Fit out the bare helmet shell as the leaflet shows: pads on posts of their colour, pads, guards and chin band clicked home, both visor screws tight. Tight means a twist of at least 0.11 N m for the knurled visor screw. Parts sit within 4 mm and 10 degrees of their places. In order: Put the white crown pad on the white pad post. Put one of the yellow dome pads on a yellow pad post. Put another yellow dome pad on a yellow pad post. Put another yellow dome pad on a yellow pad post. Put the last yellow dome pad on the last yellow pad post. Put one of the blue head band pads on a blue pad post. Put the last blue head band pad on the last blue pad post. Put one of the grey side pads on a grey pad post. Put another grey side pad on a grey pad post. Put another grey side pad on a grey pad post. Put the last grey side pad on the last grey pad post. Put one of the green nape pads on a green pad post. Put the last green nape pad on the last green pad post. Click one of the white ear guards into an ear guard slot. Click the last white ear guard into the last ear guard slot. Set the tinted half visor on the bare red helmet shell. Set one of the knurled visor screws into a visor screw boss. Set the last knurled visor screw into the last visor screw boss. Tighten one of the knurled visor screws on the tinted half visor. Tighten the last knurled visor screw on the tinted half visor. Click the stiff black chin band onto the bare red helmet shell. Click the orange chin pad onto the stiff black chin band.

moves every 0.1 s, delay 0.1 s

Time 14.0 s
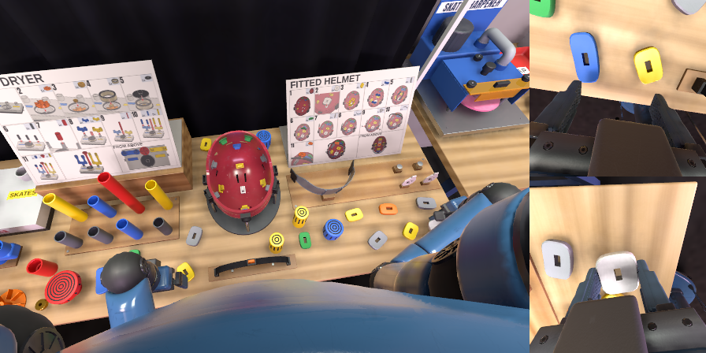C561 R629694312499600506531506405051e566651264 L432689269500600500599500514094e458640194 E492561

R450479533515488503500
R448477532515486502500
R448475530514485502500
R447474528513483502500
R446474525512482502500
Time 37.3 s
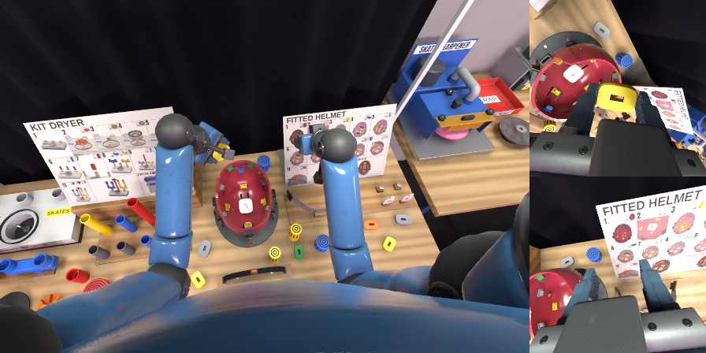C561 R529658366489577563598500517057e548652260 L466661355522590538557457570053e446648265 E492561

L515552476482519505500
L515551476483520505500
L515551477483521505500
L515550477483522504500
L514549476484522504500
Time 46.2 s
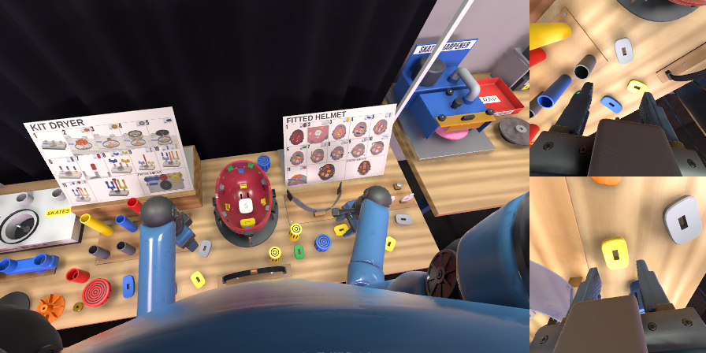C561 R569731322483598495529500404050e550653253 L438699302500600500579500438065e444652224 E492561

R500520500
R500515501
R500508501
R500502500
R500500499
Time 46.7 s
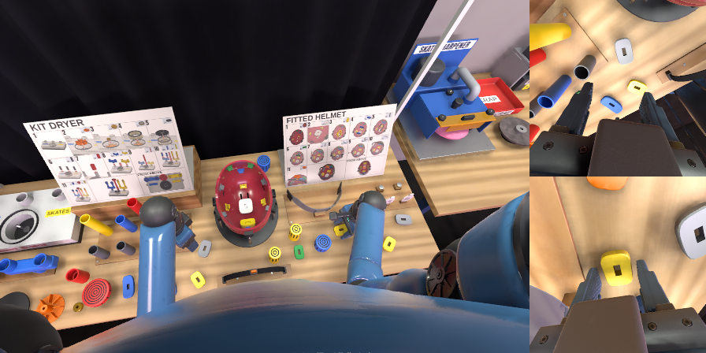C561 R569739322483598495529500404050e551653256 L438699302500600500579500438065e444652223 E492561

hold
hold
hold
R500500500499500500460
R500500500499500500460
R500499500500500500460
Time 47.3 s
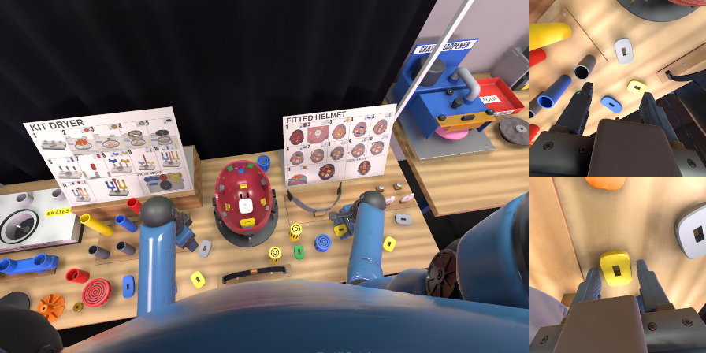C561 R569739322483598494529499404050e551653256 L438699302500600500579500438065e444652224 E492561

hold
R500500500500500500463
hold
R500494500
R499484499500498499500
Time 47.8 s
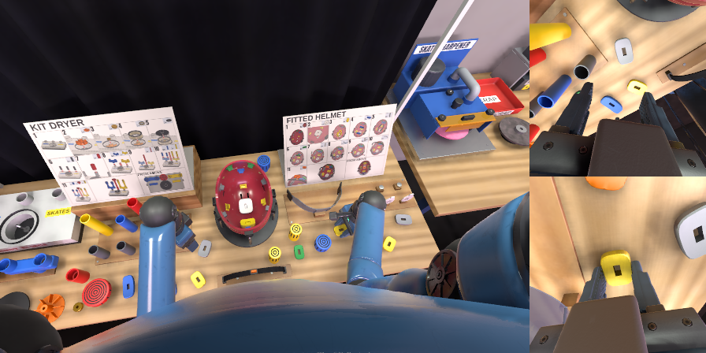C561 R569739322483598494529499404037e551653256 L438699302500600500579500438065e444652224 E492561

R496476497500492498500
R490471495500483496500
R484468496501476494500
R480466500501471493500
R478467503501469493500
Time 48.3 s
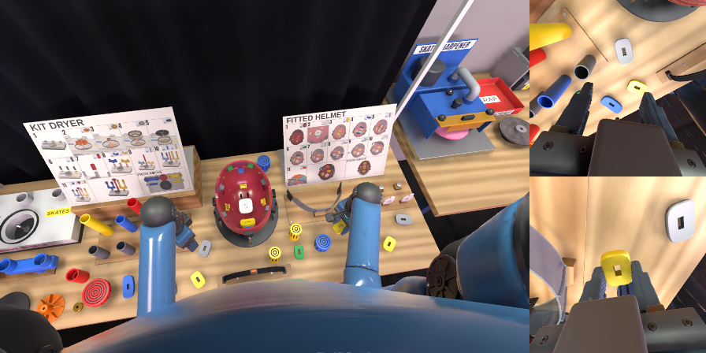C561 R564724321493599492555497417037e549653249 L438699302500600500579500438065e444652224 E492561

R475469506502469494500
R473472508503469495500
R471473510503468495500
R470475510503469495500
R468477511503469495500
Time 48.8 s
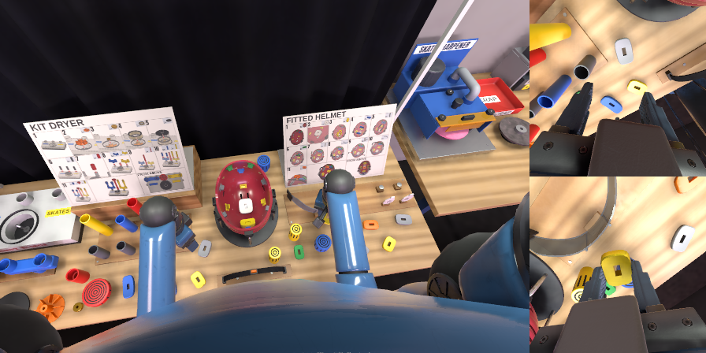C561 R549707325509600498592491463037e550653246 L438699302500600500579500438065e444652224 E492561

R465479511504469495500
R463481511504469495500
R462484511504469495500
R460487512505469495500
R458489513505469495500
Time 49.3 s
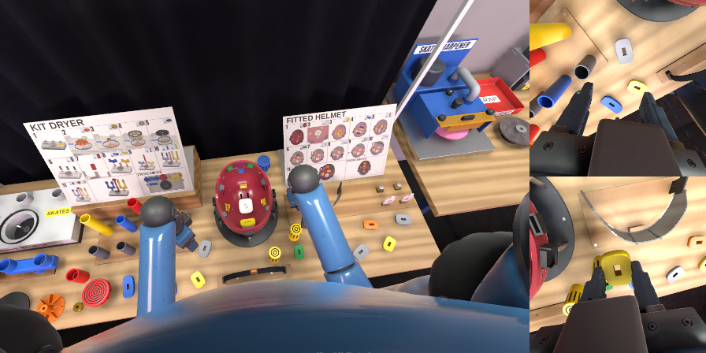C561 R529697331516598514596481521037e551653250 L438699302500600500579500438065e444652224 E492561

R456492512505469495500
R454496514506469494500
R455500514506470493500
R454504516506470492500
R454508518507470491500
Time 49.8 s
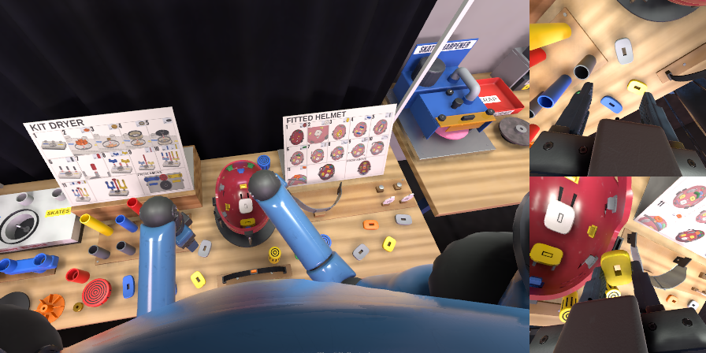C561 R504694339514593534565466568037e546653257 L438699302500600500579500438065e444652224 E492561

R456514520508471490500
R459521522508472489500
R465528524507473488500
R473534525507475488500
R483537523506480489500
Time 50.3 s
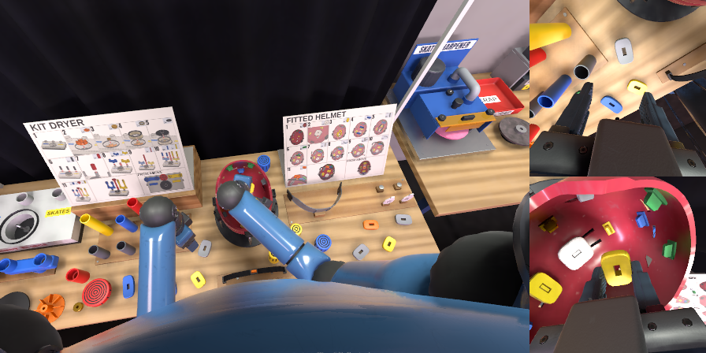C561 R482706351511584553513446583037e536651265 L438699302500600500579500438065e444652224 E492561

R493535518504485492500
R500529513502490495500
R503523509501495497500
R503515505500498498500
R502506501
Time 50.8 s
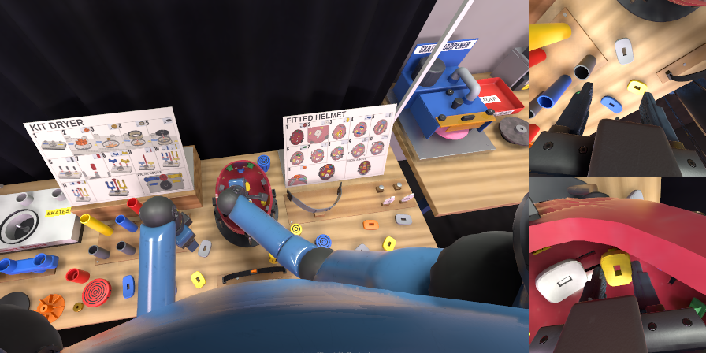C561 R478722359509580559487442580037e529648272 L438699302500600500579500438065e444652223 E492561

hold
R500500500
hold
hold
R501504503
R501509506500500501500
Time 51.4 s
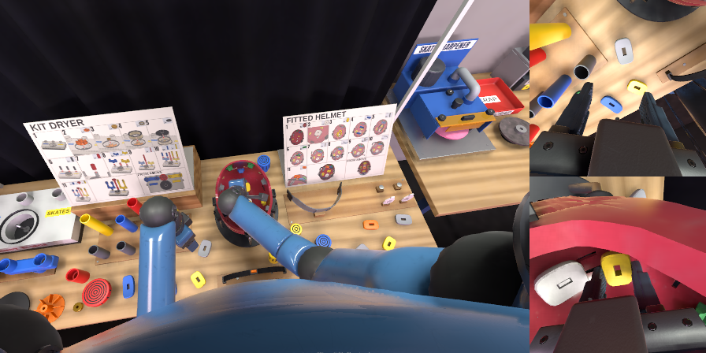C561 R479723359509580559487442580037e528648273 L438699302500600500579500438065e444652224 E492561

R499509507
R499507505
R500504502
R500501501
hold
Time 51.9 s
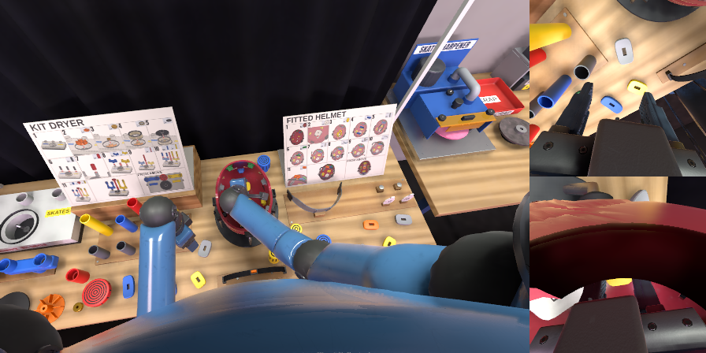C561 R479727362508580559488442580037e526646276 L438699302500600500579500438065e444652223 E492561

hold
R500500500500500500510
R500500500500500500506
hold
hold
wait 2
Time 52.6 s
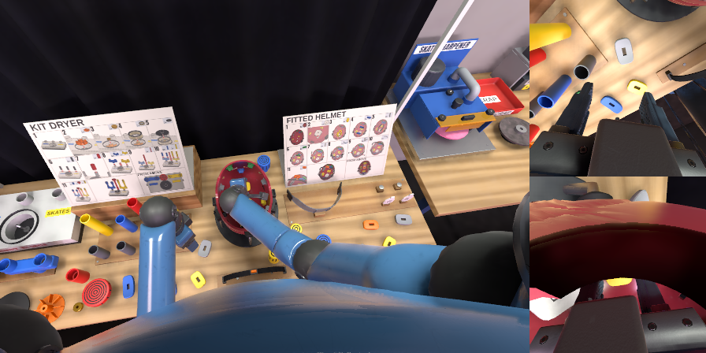C561 R479727362508580559488442580047e526646276 L438699302500600500579500438065e444652224 E492561

R500499500
R500496497
R501494495
R501495496
hold
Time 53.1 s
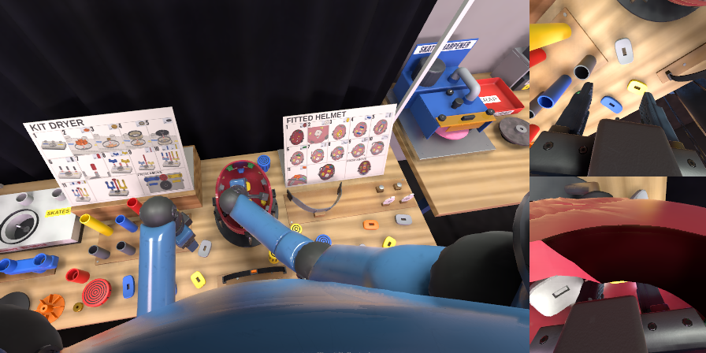C561 R479725361508580559488442580043e527647274 L438699302500600500579500438065e444652223 E492561

hold
hold
R500500501500500500470
hold
hold
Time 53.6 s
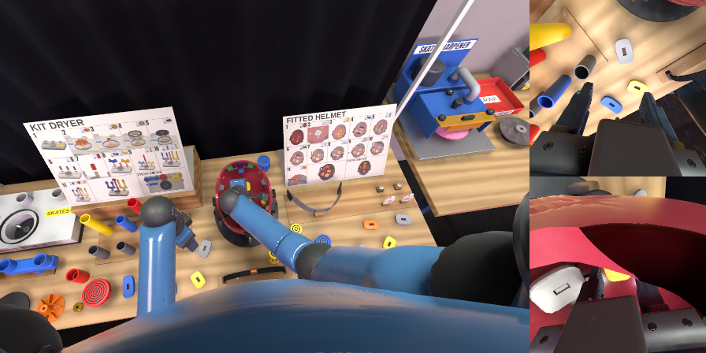C561 R479725360508580559488442580043e527647274 L438699302500600500579500438065e444652223 E492561

hold
hold
hold
R500501501
R500504503
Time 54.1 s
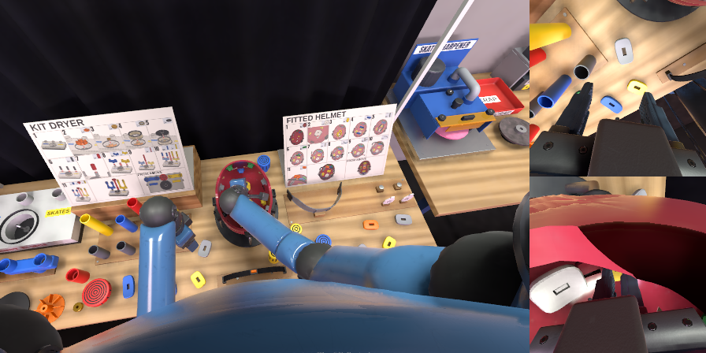C561 R479725360508580559488442580013e527647274 L438699302500600500579500438065e444652224 E492561

R500506504
R500507505
R500510507
R500513509
R501515510
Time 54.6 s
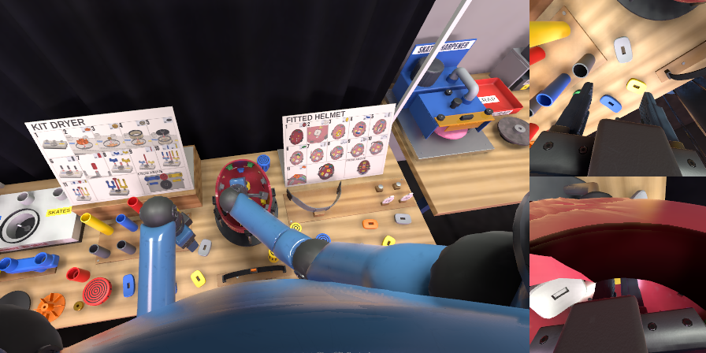C561 R478726364508580560488441580013e525646279 L438699303500600500579500438065e443652226 E492561

R501518512
R501519513
hold
R501517511
R501514509
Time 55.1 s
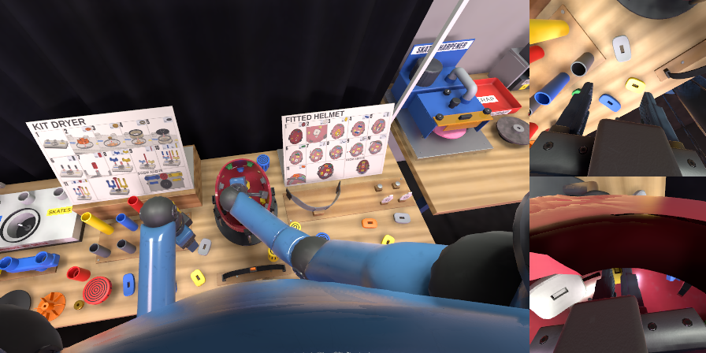C560 R478726365507580560488441580013e524646281 L437699304500600501579500438065e443652227 E492561

R501510506500501499500
R501506504
R501502501
R501498499
R500494497
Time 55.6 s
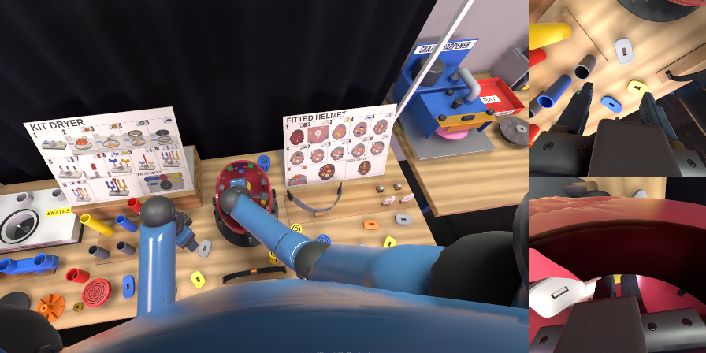C561 R479726361508580560488442580013e527647275 L438699302500600500579500438065e444652224 E492561

R500492494
R501493494
hold
hold
hold
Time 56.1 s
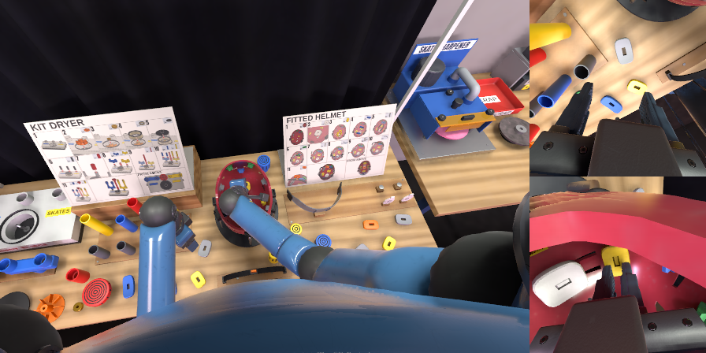C561 R479723360508580560488441580013e528648273 L438699303500600500579500438065e444652224 E492561

hold
hold
R501493491499498499540
R501486480498496498540
R503482468496492498540
